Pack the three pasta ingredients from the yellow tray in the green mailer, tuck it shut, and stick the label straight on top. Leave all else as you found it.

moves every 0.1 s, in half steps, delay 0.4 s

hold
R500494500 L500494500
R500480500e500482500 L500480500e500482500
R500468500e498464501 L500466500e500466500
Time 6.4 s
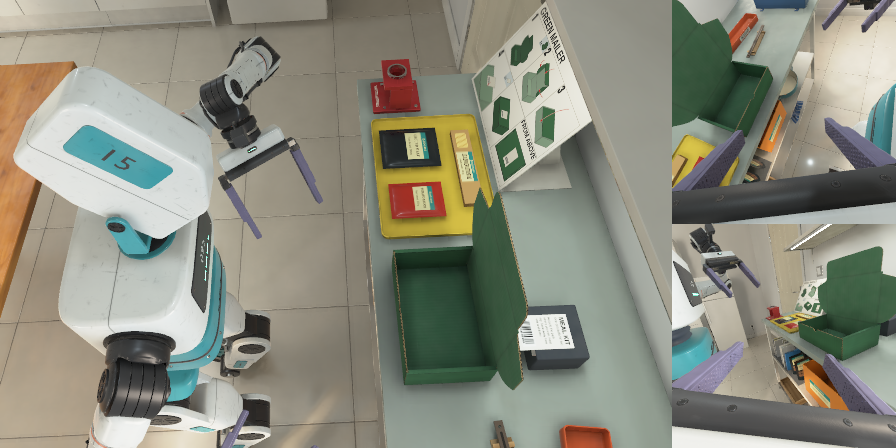C559 R465747295535515593588530462128e377767258 L467722390539578452414513451128e446706488

R500464500e498458501 L500464500e498460501
R500470500e500468503 L500472500e498468501
R500484500e500484503 L500484500
L500496500
hold
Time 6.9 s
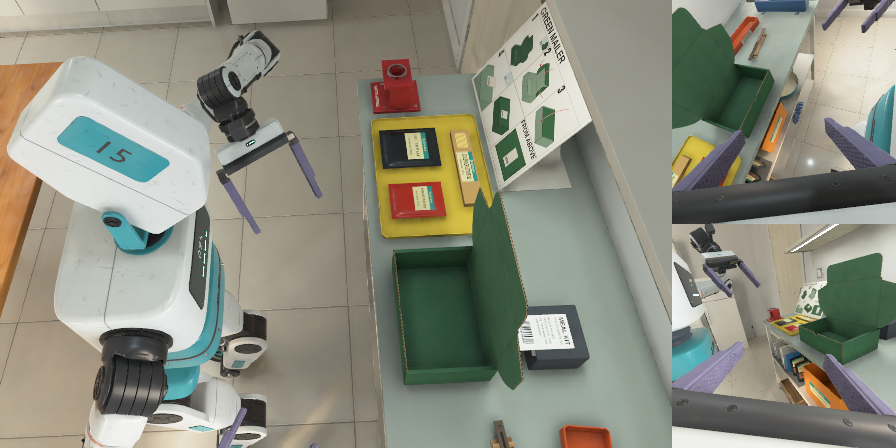C559 R465742295535515593588530462128e377763257 L467716390539578452414513451128e446702487

R500500500
hold
R501500502500500500489 L503502500500500500483
R517506525489498499500 L520530507497502502500
R537514558476494498477 L544564514494504505466
R547516575469492499500 L559582520492504503500
R549518573467492500476 L561584521492504503460
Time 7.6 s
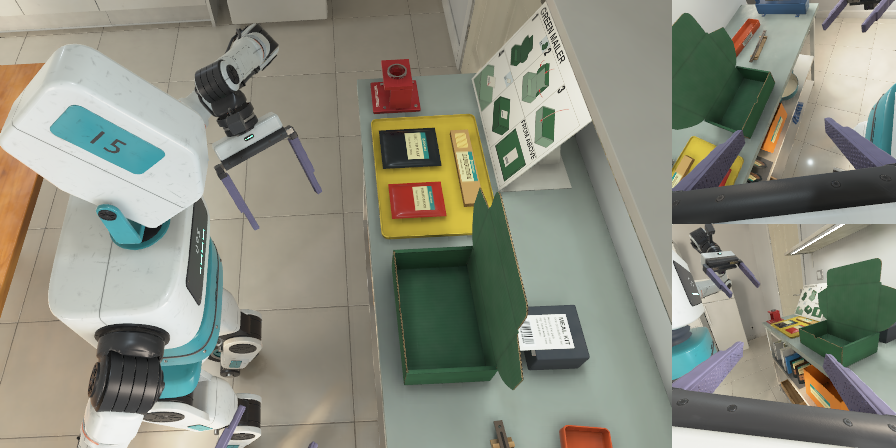C559 R465739295535515593588530462128e377759258 L467713390539578452414513451128e446697488

R548518572469492499500 L559584518491506505479
R549518573469494496489 L560584519491506505480
R548516572469494496500e592416432 L559582520492504503500
R545514569470494498489 L556578520492502503500
R536512553476496498500 L541556514496502501500
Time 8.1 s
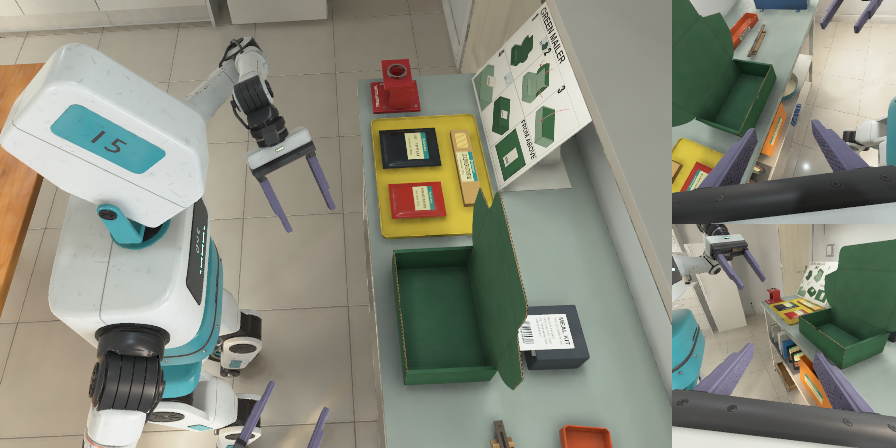C559 R475743312529537588590520462094e392752244 L480732394534577446412506454077e434715495

R523508530486498498500 L518524507
R512502516493498498500e529394482 L501504502500500500500
R512502516494498499500e530346487
R515506516493500500500e536342505 Le498494501
R518504517493500500500e540378520
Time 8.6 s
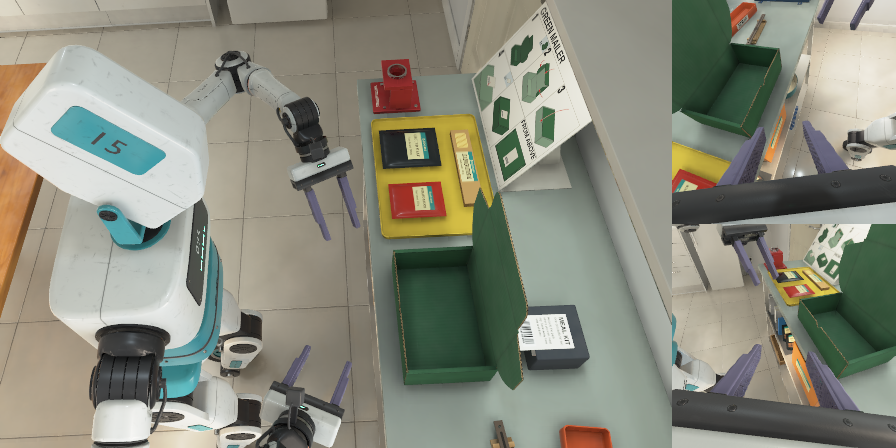C559 R486747328524558578593509464072e413728230 L494751398529574440410500457059e430722496

R516504518493500498500e542414525
R515506519492498499488
R524506532484496499500e564426544
R539512554476494498500e598406578
R531510550482494499500
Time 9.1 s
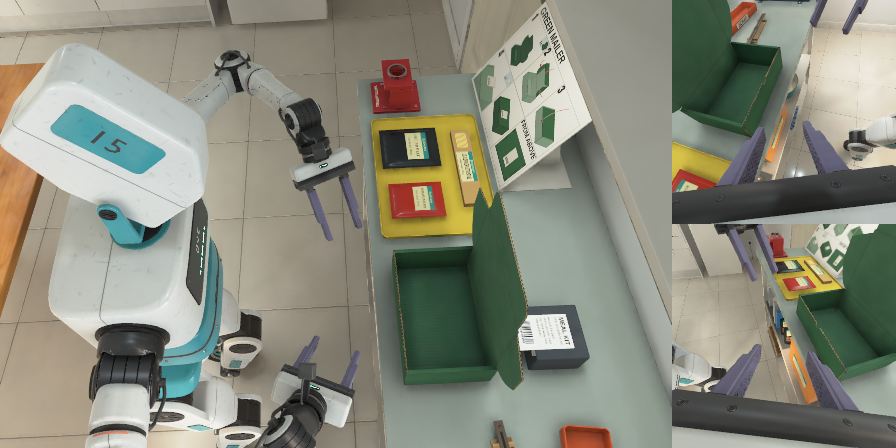C559 R490749333523564574594507465072e423692230 L494751399529574440410500457059e429721496

R513504523492498499500
hold
hold
hold
hold
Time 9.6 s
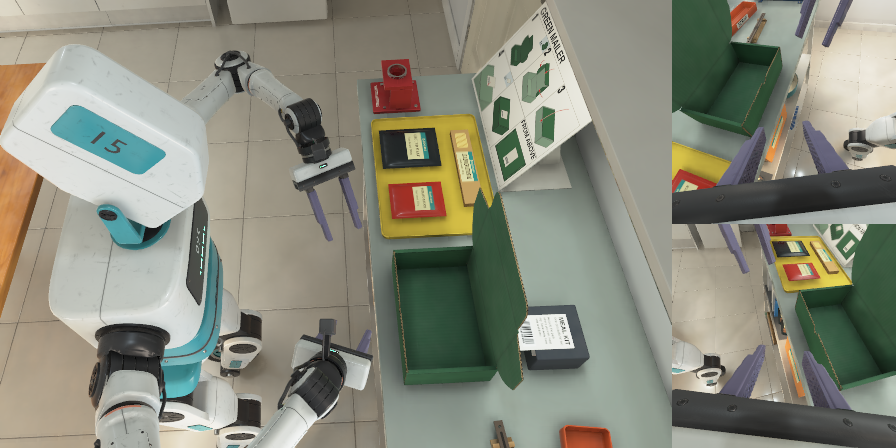C559 R497751343520574564595501469060e442671245 L494751399529574440410500457059e429722496

hold
hold
hold
R504498495500502500500
R506496485499504498500
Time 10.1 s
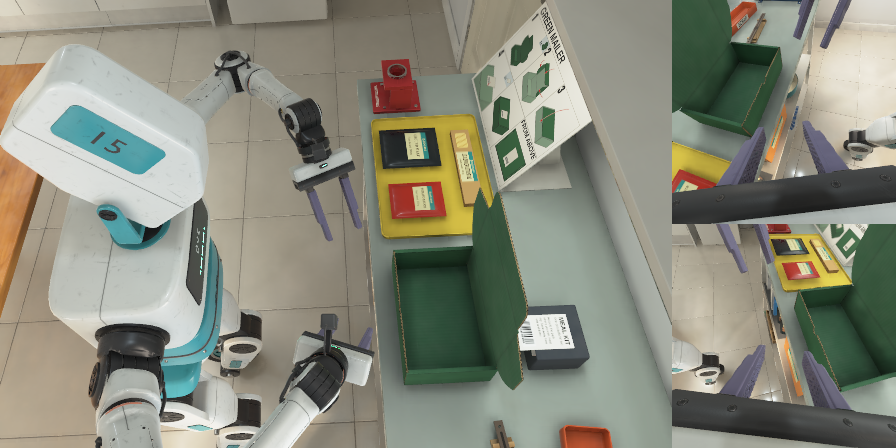C559 R497751343521574563595500469060e443670246 L494751398529574440410500457059e429722496

R509496475499506498500
R512494466499508498500
R517490459499510498500
R516490455498512497500
R514490449498514497500
R514490446500514497500
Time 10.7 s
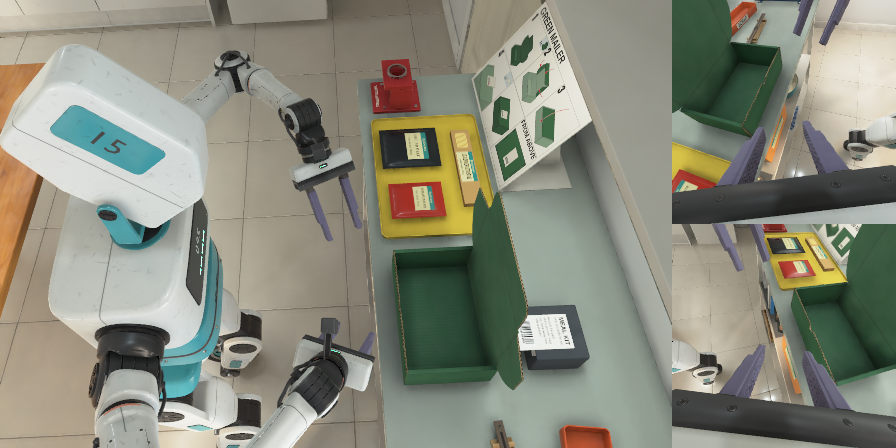C559 R498750340523575562594499466060e440670244 L494751398529574440410500457059e429722496

R513490445502514499500
R510492447503514500500
R506494452503514500500
R503498458503514500500e462544476
R500502467506512501500e467554477
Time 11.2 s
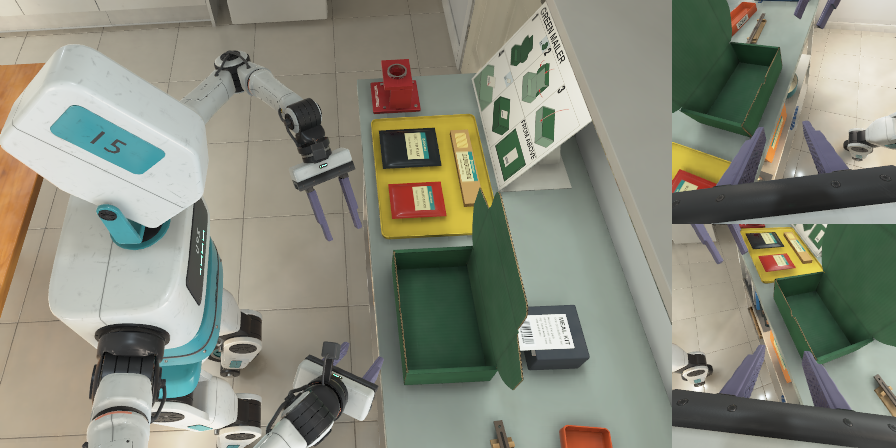C559 R502748327532574559589497455060e430674238 L494751399529574440410500457059e429722496

R497504477507508502500e475558481
R496506488508506504500e485558487
R496508498508504504500e491560489
R496510511508500504500e500566490
R494510522507496502500e514562495
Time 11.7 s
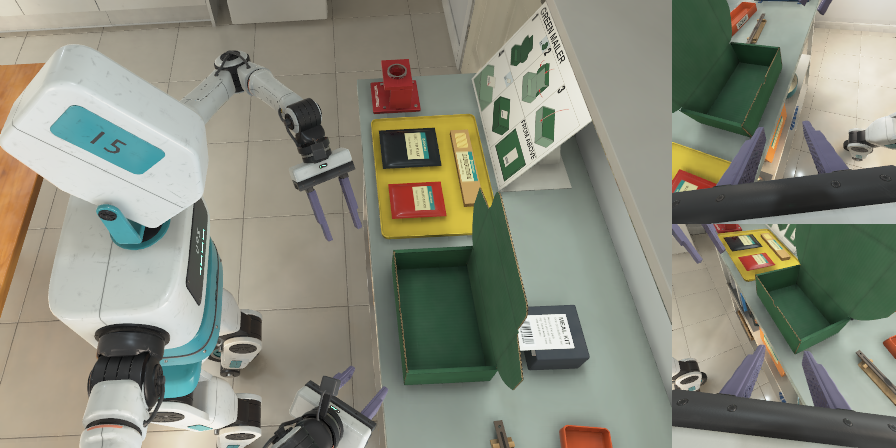C559 R504747314540571558583500443060e417689230 L494751398529574440410500457059e429721496

R494510532505494504500e520562500
R492508539504492502500e528558504
R493508543501490502500e536548508
R494504548500486500500e545538513
R494502548498486501500e545532513
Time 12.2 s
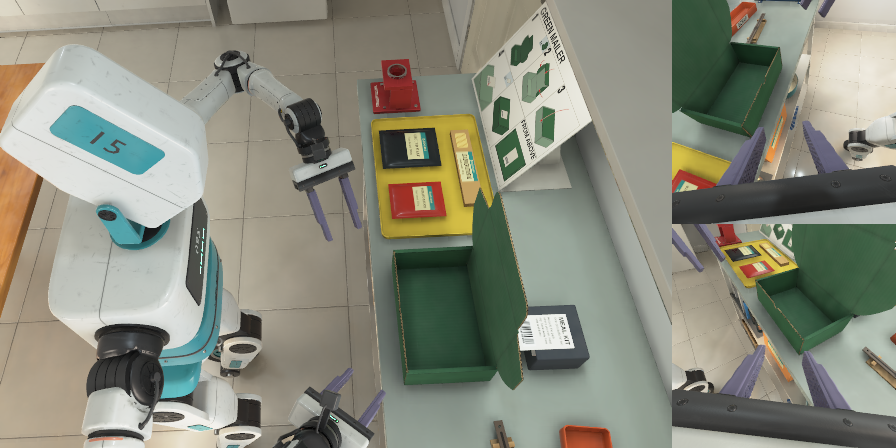C559 R503749316538568563582506443060e417703228 L494751398529574440410500457059e429722496

R491504547496486501500e548528516
R491502545494486499500e545522516
R492502542493486498500e542514515
R494502538493488498500e543506517
R493500533492488496500e541502517
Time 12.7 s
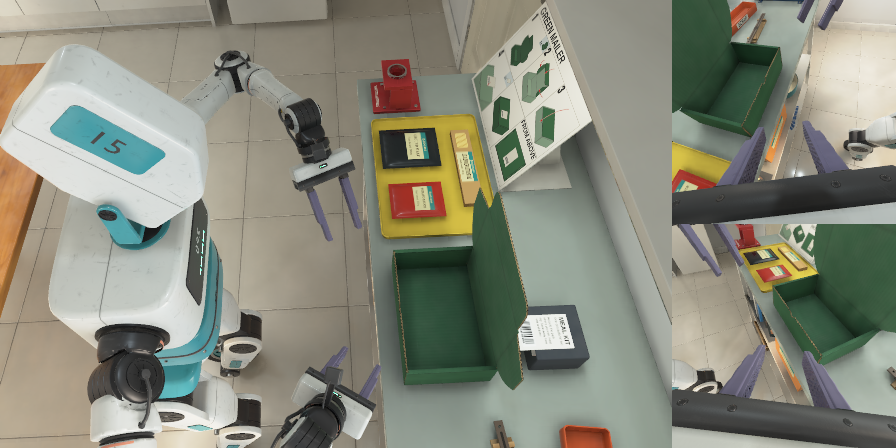C559 R501750328530568567588508452060e428716230 L494751398529574440410500457059e429722496

R494500525492490496500e531500514
R496500521495492496500e524496512
R495502516496494498500e520494510
R497500512496496498500
R498500507497496500500
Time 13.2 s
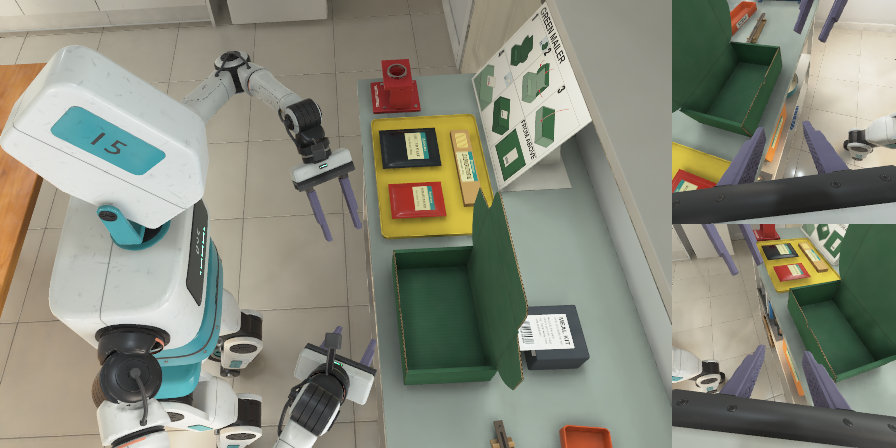C559 R499751340523572565593503464060e442719236 L494751398529574440410500457059e429722496

hold
R500500500500500500500
hold
hold
B499500501
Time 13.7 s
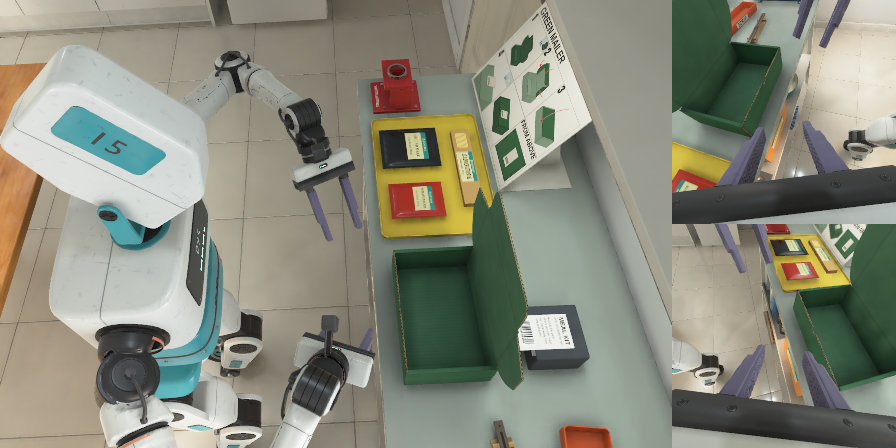C559 R498751343521574564595500469060e446719238 L494751398529574440410500457059e429722496

B493500509
B483500521
B471499534
B461498545
R498498501 B453498555
L498498501 B447497563
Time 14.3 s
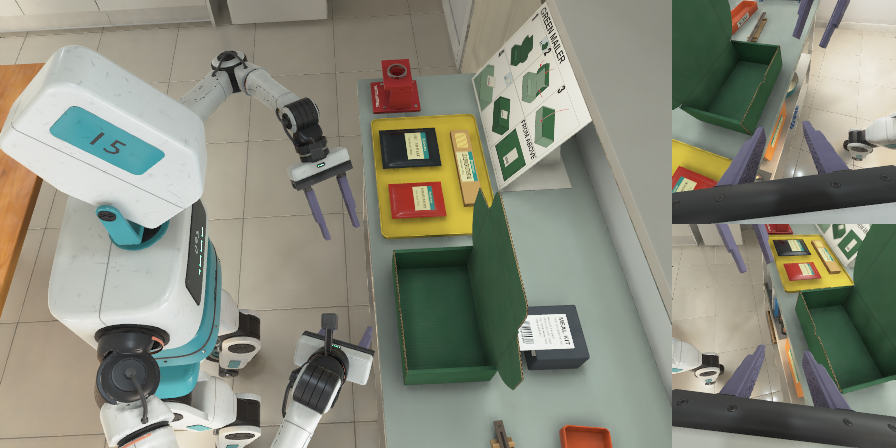C559 R496751345519574564596500471060e446719238 L491751400530575440411500455059e427722496

B442496568
R497498500 B439496572
L499500498500498500500 B439496574
R500500500 B440496573
L500502500500500500500 B442496569
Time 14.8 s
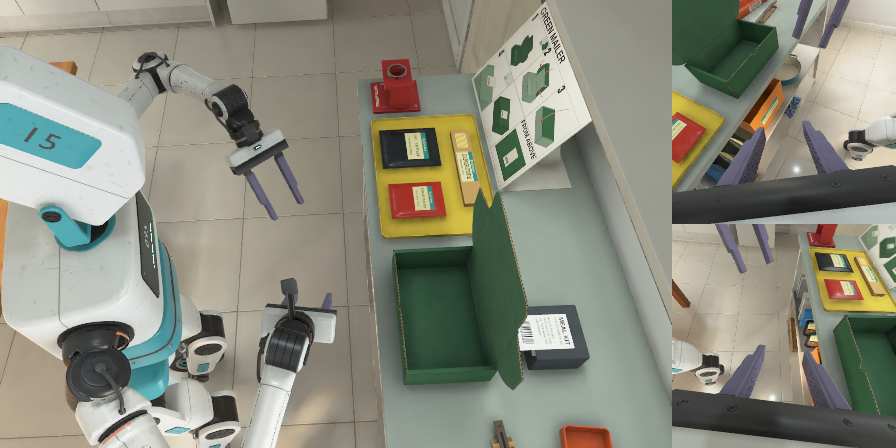C559 R474751363506574567600500491060e446719247 L457751416541574447421500438059e380722497

B447497563
L502500499 B453497556
B461498546
B471499535
R503502498 L503500500 B482500523
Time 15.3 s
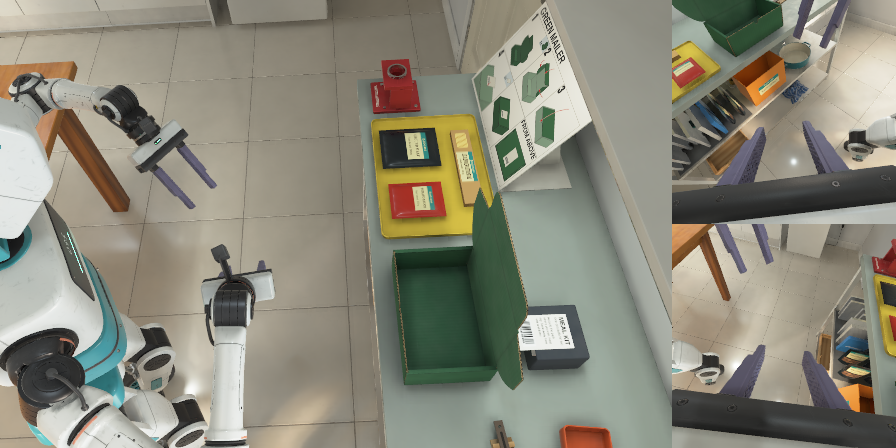C559 R434751379486574565598500521060e443719262 L403751425556574462444500417059e298722477

B492500511
L504502499 B502500502
B510500499
B518500499
R501500502 B526500500
